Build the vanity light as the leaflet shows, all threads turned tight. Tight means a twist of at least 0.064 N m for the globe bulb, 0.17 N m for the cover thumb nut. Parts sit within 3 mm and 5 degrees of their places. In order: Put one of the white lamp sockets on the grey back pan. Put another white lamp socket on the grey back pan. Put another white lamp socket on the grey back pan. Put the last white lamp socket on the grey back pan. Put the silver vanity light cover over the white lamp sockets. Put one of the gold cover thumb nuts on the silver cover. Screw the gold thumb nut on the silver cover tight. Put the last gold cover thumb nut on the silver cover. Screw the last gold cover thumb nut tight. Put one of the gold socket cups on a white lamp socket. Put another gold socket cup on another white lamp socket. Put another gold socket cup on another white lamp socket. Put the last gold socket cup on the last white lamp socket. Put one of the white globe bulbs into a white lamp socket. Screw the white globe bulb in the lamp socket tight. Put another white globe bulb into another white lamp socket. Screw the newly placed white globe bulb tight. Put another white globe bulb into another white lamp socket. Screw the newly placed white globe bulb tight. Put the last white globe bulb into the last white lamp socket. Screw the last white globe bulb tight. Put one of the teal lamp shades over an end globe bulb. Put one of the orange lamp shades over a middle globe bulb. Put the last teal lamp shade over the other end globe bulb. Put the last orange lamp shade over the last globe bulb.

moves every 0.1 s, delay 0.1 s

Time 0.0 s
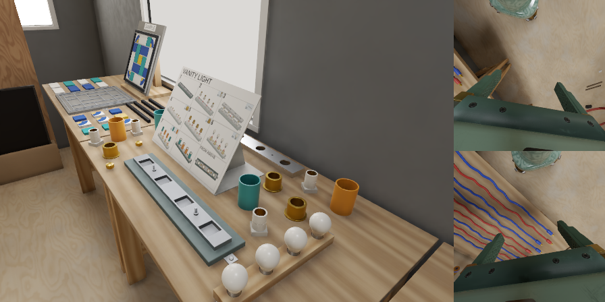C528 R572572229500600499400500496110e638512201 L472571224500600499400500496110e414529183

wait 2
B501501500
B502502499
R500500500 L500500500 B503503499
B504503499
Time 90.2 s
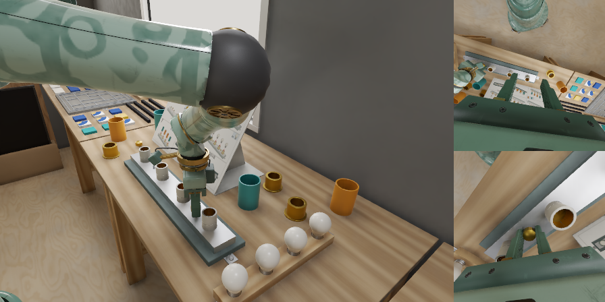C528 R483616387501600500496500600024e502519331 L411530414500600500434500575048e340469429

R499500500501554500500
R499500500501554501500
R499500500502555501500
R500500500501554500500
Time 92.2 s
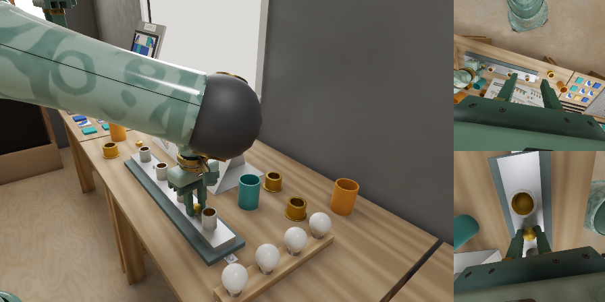C528 R483616387501600499420500440024e500529324 L411529414500600500434500575048e340468429

R500500500501542500500
R500500500501520500500
hold
hold
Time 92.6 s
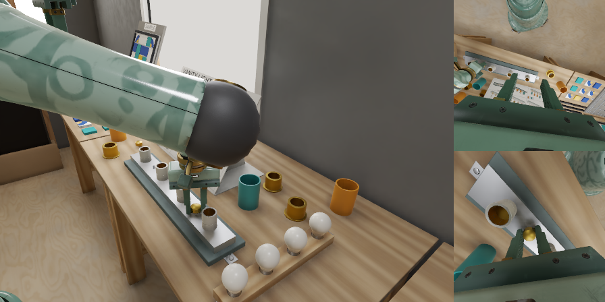C528 R483616387500600500401500485024e500531323 L411530414500600500434500575048e340468430

hold
hold
R500500500500500500510
R500500500500500500509
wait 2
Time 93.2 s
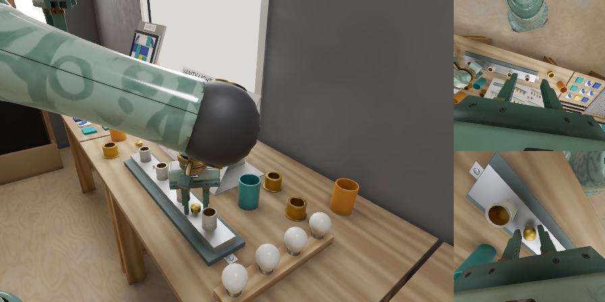C528 R483616387500600500401500485033e500531323 L411530414500600500434500575048e340468429

R500500499500488499500
R500500499500465499500
R499500499500450500500
R499500500499445500500
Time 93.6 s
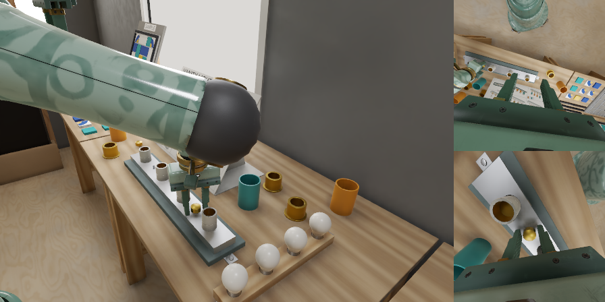C528 R483616387501600500408501462033e500530323 L411530414500600500434500575048e340468430

R500500500499445500500e502494505
R500500500499444500500
R500500500500445499500
R500500499500445499500
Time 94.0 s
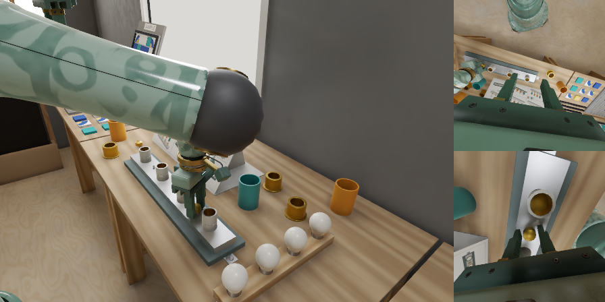C528 R483616387500600500467500406033e500528325 L411530414500600500434500575048e340469429

R500500499499444500500
R500500500499445500500
R500500501500445500500e502492505
R499500499500444499500
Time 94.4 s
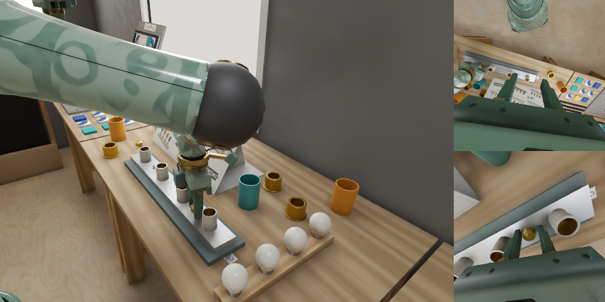C528 R483616387500600500547500412033e501526325 L411530414500600500434500575048e340468429

R500500499500444499500
R499500499499444500500
R500500500499445500500
R500500500499445499500
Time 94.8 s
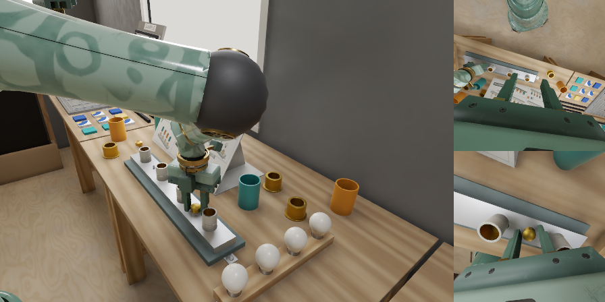C528 R483616387500600500597500477033e501524327 L411530414500600500434500575048e340469429

R500500500499445499500
R499500499499444500500
R500500499500444500500e501493504
R500500499500445500500
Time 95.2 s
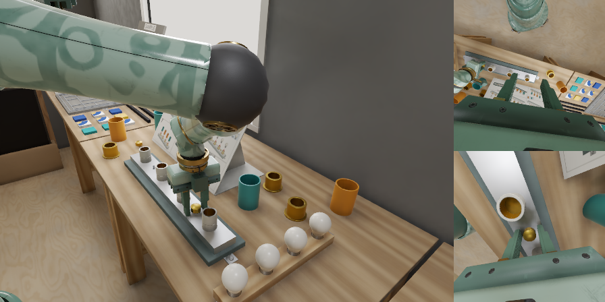C528 R483616387500600500583500556033e502522328 L411530414500600500434500575048e340469429

R500500500499457499500
R500500500499479499500
R500500500500494500467
hold
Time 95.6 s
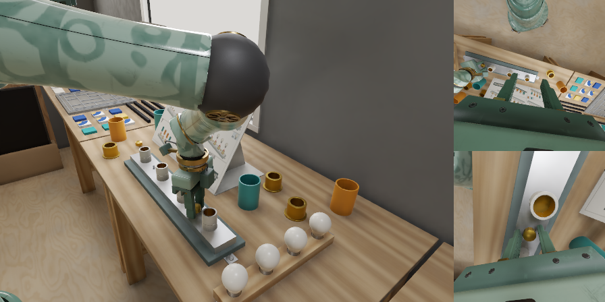C528 R483616387501600500536500593033e502520330 L411530414500600500434500575048e340469429

hold
hold
R500500499500513500500
R500500499501535500500
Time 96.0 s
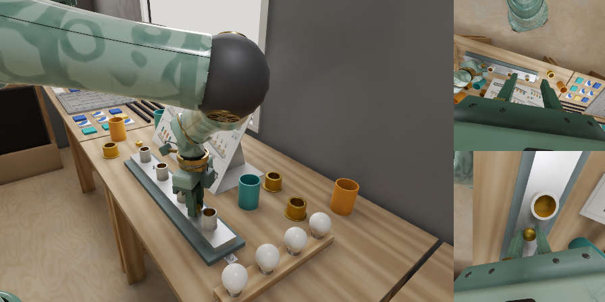C528 R483616387501600500538500593024e502520330 L411530414500600500434500575048e340469429

R500500499501550500500
R500500499501554500500
R500500499501555500500
R500500499501554500500
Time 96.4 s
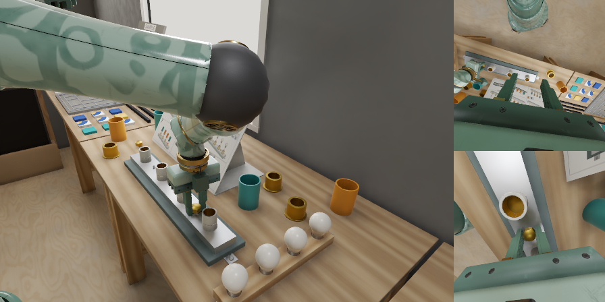C528 R483616387500600500590500543024e502522328 L411530414500600500434500575048e340469429

R500500499501554500500e500501498
R500500499501554500500
R500501499500554500500
R499501499500555500500
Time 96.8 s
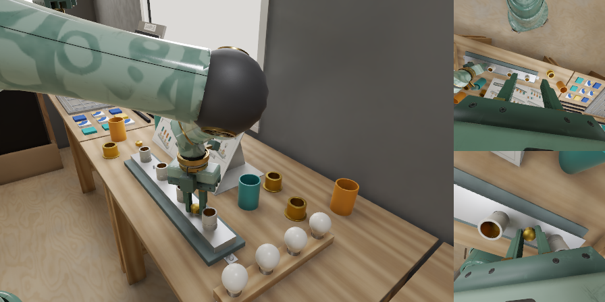C528 R483616387500600500593500464024e502524327 L411530414500600500434500575048e340469429

R499501499501555500500
R499501499501554500500
R500501500501543500500
R501501500500521500500
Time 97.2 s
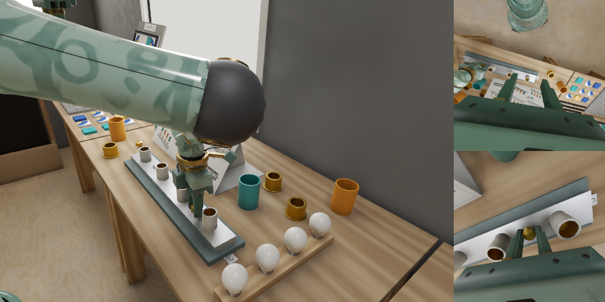C528 R483616387501600500540500408024e501526326 L411530414500600500434500575048e340469429

R500501500500506500500
hold
hold
R500501500500521500500
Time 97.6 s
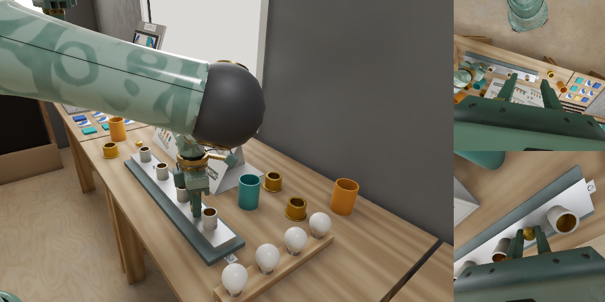C528 R483616387501600500529500404023e501527325 L411530414500600500434500575048e340469429

R500501500501542500500
R500501499501550500500
R500501499501552501500e499502499
R500501500501551501500
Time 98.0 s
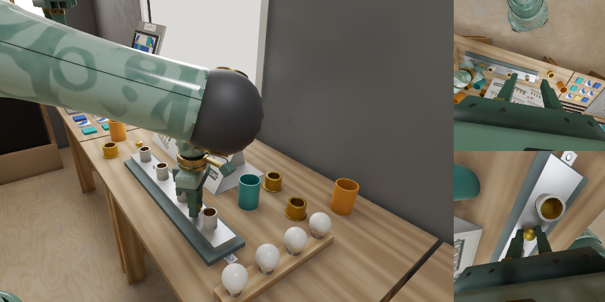C528 R483616387501600500471500404025e500528325 L411530414500600500434500575048e340469429

R499501500501547500500
R499501500500530500500
R499501500500511500500
hold
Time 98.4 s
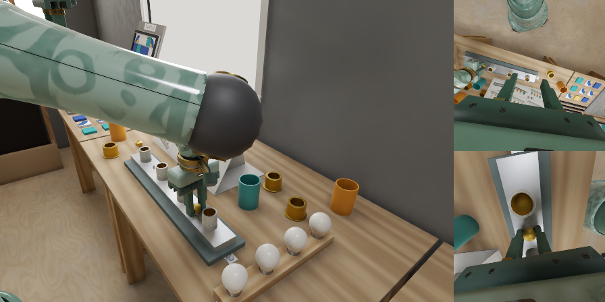C528 R483616387500600500426500433024e500529324 L411530414500600500434500575048e340468430

hold
R499501500500500500514
hold
hold
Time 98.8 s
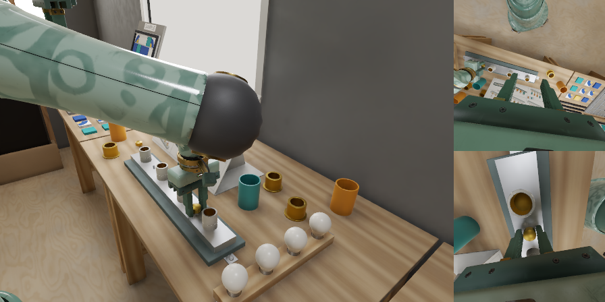C528 R483616387501600500425500434037e500529324 L411530414500600500434500575048e340468430

hold
R499500499
R499493499
R499483500
R499470501501500500500
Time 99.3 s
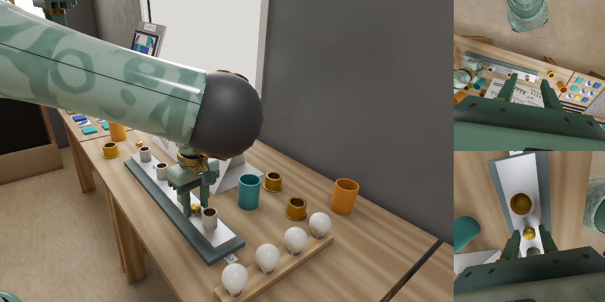C528 R483614387500600500425500434038e500529324 L411530414500600500434500575048e340468430

R500461500
R500458500
R499460500
R499471499
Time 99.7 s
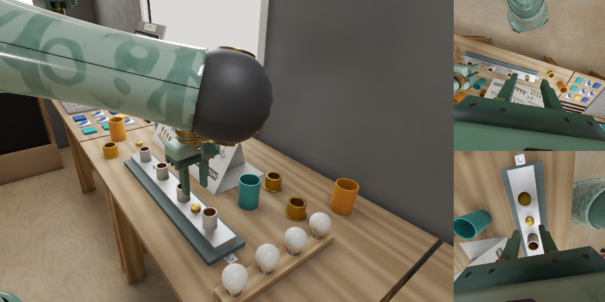C528 R483598387501600501425501434038e502522320 L411530414500600500434500575048e340468429

R499482500
R500492500
R500497500
hold
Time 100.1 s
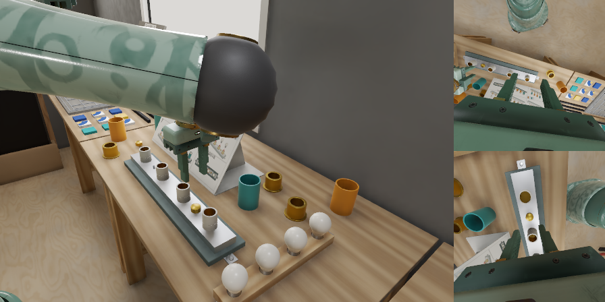C528 R483591387501600500425501434038e502519318 L411530414500600500434500575048e340468429

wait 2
B503499496
B507497490
B512495484
B517493478
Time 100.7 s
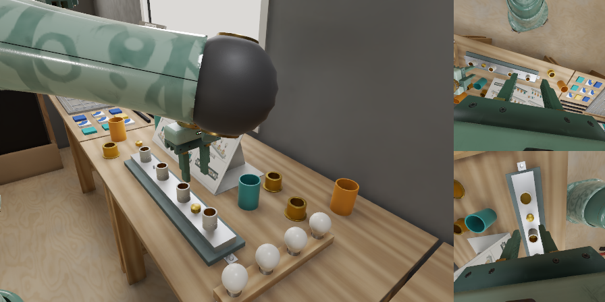C528 R485590386501600500424501435038e503519318 L412529415500600500435500576048e343468431

B521491473
B524490469
B525489466
B526488465
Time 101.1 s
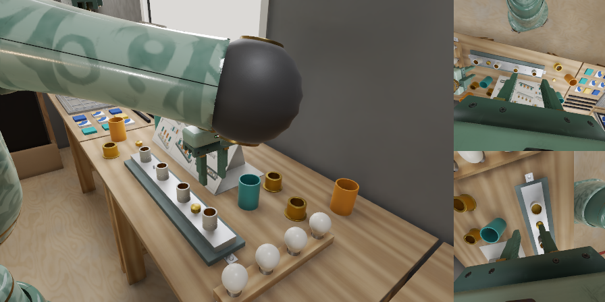C528 R495591383501600500419501441038e508519314 L426530417500600500441500581048e357468439

B526488465
B525489467
B523490469
B520491473
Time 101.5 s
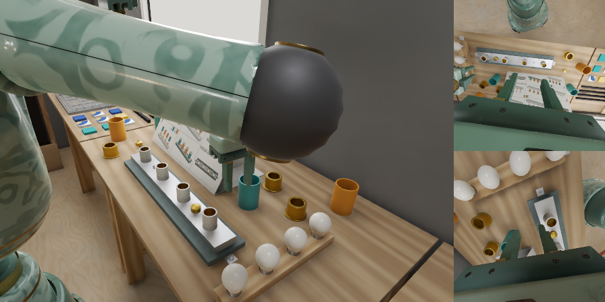C528 R509591378500600500413501450038e514519307 L443530419500600500450500586048e377468448

B516493479
B511496486
B506498492
hold
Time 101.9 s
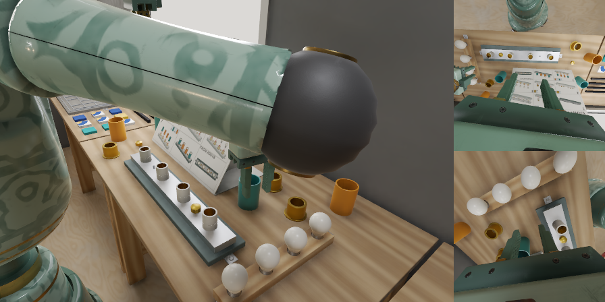C528 R517591374500600500410500456038e518519302 L455530419500600500455500590048e390468452

hold
hold
hold
hold
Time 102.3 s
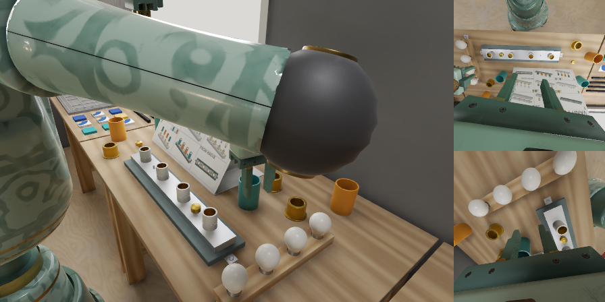C528 R517591373501600500410501456038e518519302 L455530419500600500456500590048e391468452

L496507506500497500497
L492515513500494500500
L488527523500491500500
L485535531500488500500
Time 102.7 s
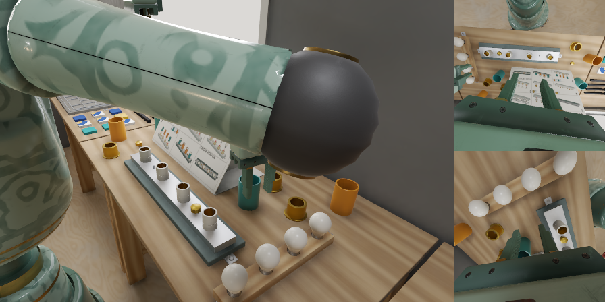C528 R518591373501600500410501456038e518519302 L453533421500600500452500588045e389470454

L483541535500486500500
L481543537500485500500
L481543538500485500500
L481544538500484500500
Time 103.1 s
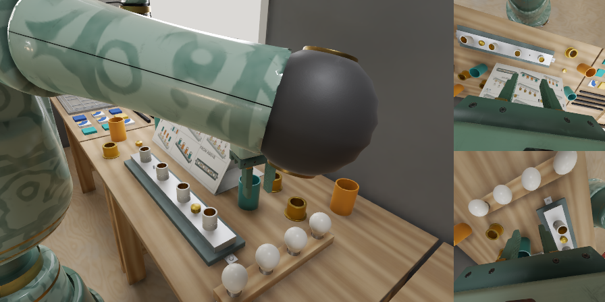C528 R518591373501600500410501456038e518519302 L446550436500600500435500576045e382479464

L481544537500484500500
L481543537501484500500
L481543538501484499500
L481543538500484499500
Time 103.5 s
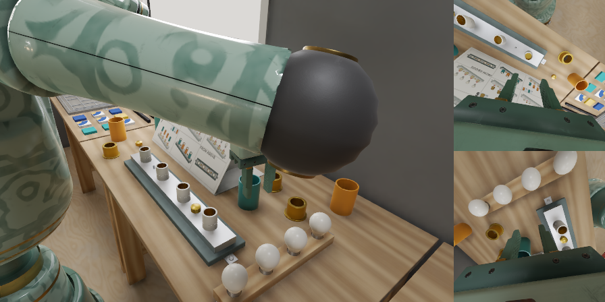C528 R518591373501600500410501456038e518519302 L438570453500600500419500558045e373490472

L481543538500485500500
L481544538501485500500
L482544537501484500500
L482543537500484500500
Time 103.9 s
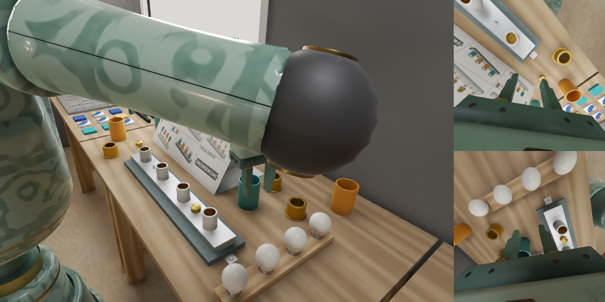C528 R518591373501600500410501456038e518519302 L429590469500600500407500537045e365502476

L483541535500485500500
L485537530501487499500
L490529520501492499500
L495520510
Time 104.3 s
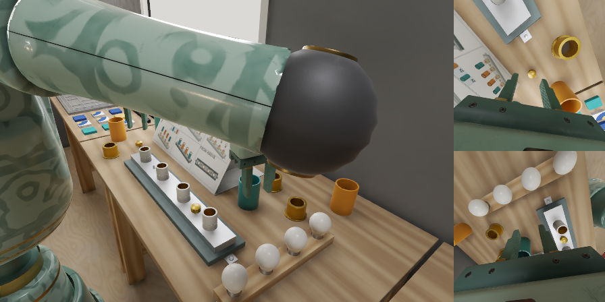C528 R518591373501600500410501456038e518519302 L421608484500600499401500515045e361514476

L499509504501499500500
hold
hold
hold
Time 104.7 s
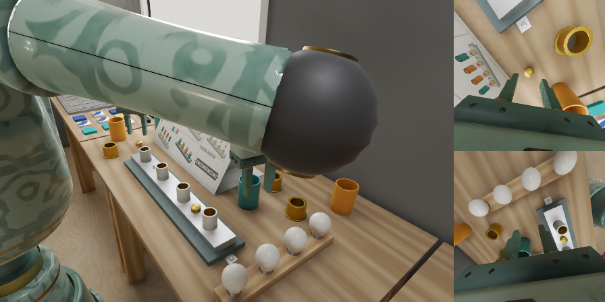C528 R518591373501600500410501456038e518519302 L420614487500600500401500512045e361518476

L500512499
L500523498
L500526498
L500522499500500500460
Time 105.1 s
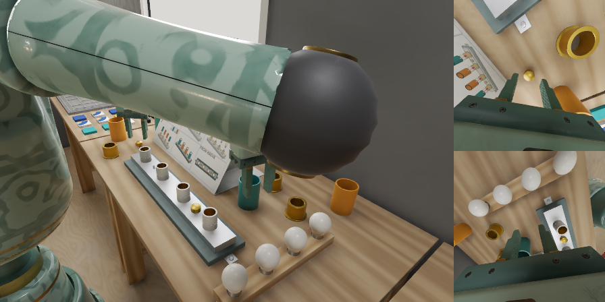C528 R518591373501600500410501456038e518519302 L420619486500600500401500512045e362521475

L500513499500500500460
L500504499500500499463
hold
L500500499500500500500
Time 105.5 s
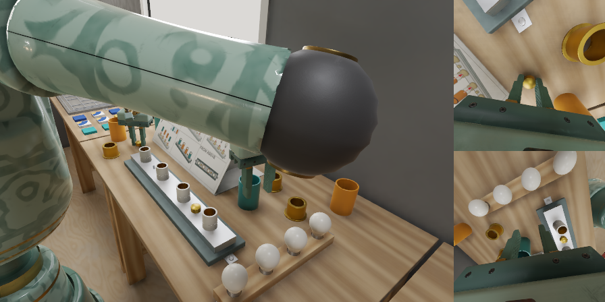C528 R517591373501600500410501456038e518519302 L420624486500600500401500512024e364525474

L501492498
L503482493
L509472481500497500500
L515467469500493500500e510473502
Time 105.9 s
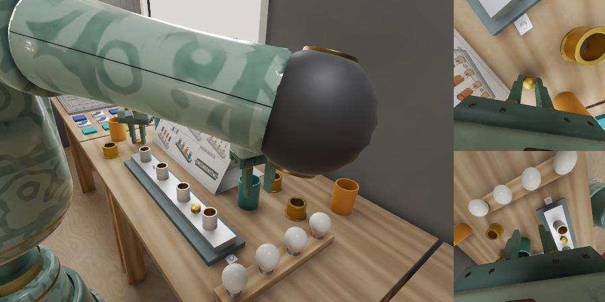C528 R518591373501600500410501456038e518519302 L421621485500600500401500512024e363523475

L520466460500492500500
L522466455499491500500
L522469454499490500500
L524471452499490500500
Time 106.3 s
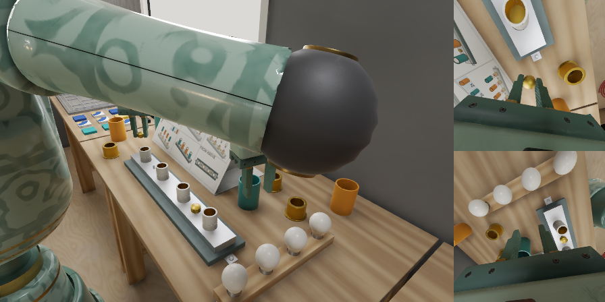C528 R518591373501600500410501456038e518519302 L429607469500600500400500501024e369511475

L525480450499490500500
L525491449500490500500
L523507453500491500500
L519519462499492500500
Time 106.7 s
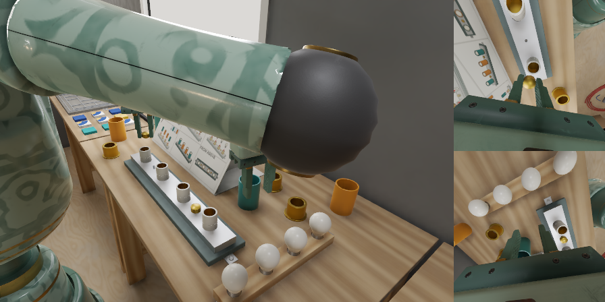C528 R518591373501600500410501456038e518519302 L440598448500600500401500485024e383505470

L512522475
L506517487
L502509495
hold
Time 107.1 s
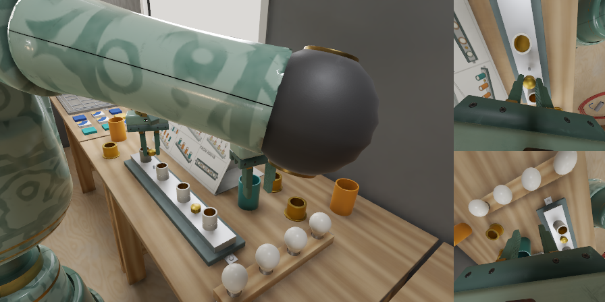C528 R518591373501600500410501456038e518519302 L446606436500600500402500478024e393511463

hold
hold
L501508498
L502516496501500500500
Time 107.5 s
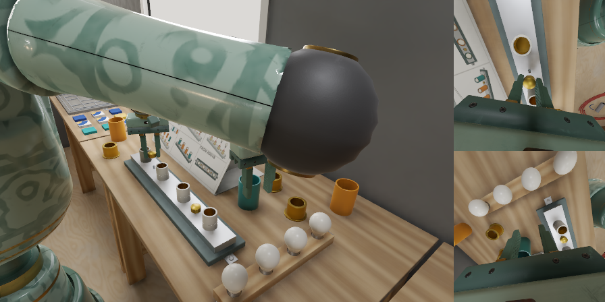C528 R518591373501600500410501456038e518519302 L446607436500600500402500478024e393511463

L501516496
L500512498
L499507500
hold
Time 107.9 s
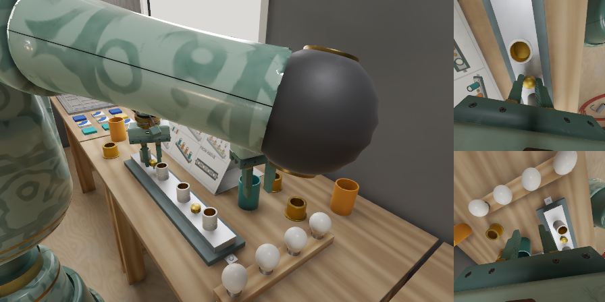C528 R518591373501600500410501456038e518519302 L447614435500600500402500478024e395516461

hold
L500501500
L500503500500504500500
L500503500500524500500
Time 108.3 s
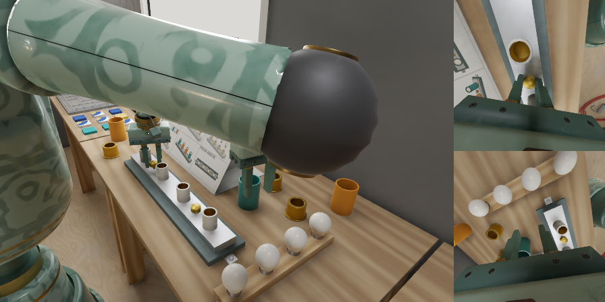C528 R518591373501600500410501456038e518519302 L447615435500600500402500479024e395517461

L500501500501546500500
L500501500501556500500e498506501
L500501500500558501500
L500501500500558501500
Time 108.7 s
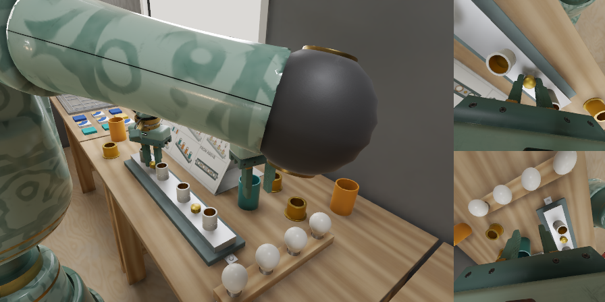C528 R517591373501600500410501456038e518519302 L447615435500600501410500544024e394519462

L500501501501558501500
L500501501501559500500
L500501501501559500500
L500501501501558501500
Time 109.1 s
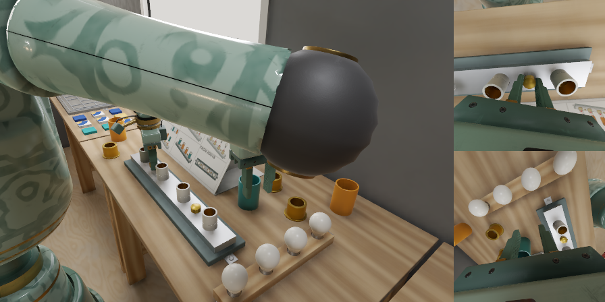C528 R518591373501600500410501456038e518519302 L447615434500600500476500597024e392522463

L500501501501558501500e499504500
L500501501501558500500
L500501501501559500500
L500501501501559500500
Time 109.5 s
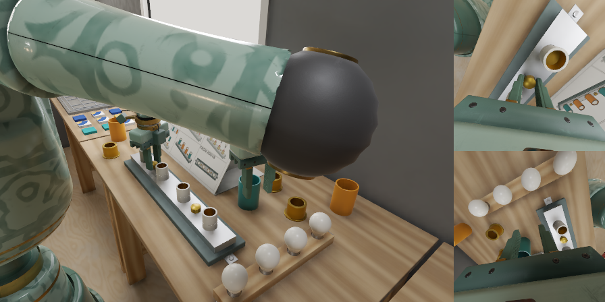C528 R518591373501600500410501456038e518519302 L447615434500600500559500581024e391525463

L500501501501558500500
L500501501501558500500
L500501501501558500500
L500501501501559500500e498503500
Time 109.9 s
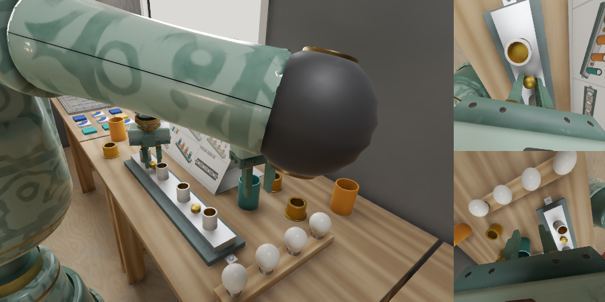C528 R518591373501600500410501456038e518519302 L447615434500600500600500507024e389527463

L500501501500558500500
L500501501500558500500
L500501501501558500500
L500501501501559500500
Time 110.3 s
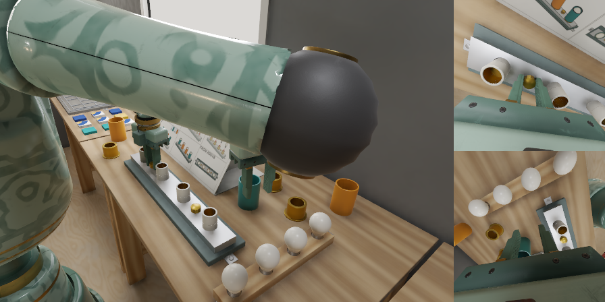C528 R517591373501600500410501456038e518519302 L447615434500600500569500428024e388529463

L500501501501558500500
L500501501501558500500
L500501501501558501500e500502499
L500501501501558501500
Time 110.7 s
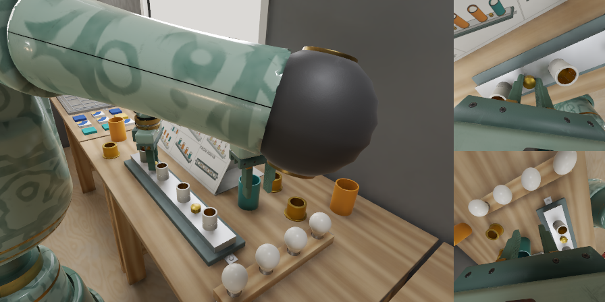C528 R517591373501600500410501456038e518519302 L447615434500600500489500401024e387531463

L500501501501555500500
L500501501500535500500
hold
hold
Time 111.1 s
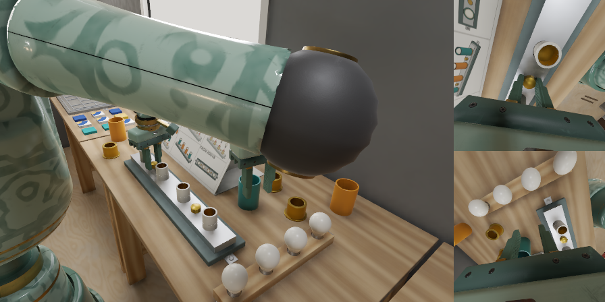C528 R517591373501600500410501456038e518519302 L447615434500600500433500426024e387532463

hold
L500501501500500500510
L500501501500500500509
hold
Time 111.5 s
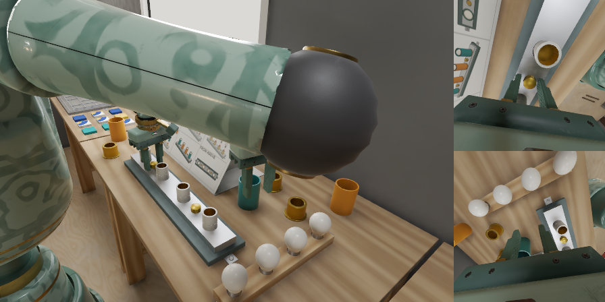C528 R518591373501600500410501456038e518519302 L447615435500600500433500426033e387532463

hold
L499500499500488500500
L499500500500466499500
L500499500500451499500e502494501
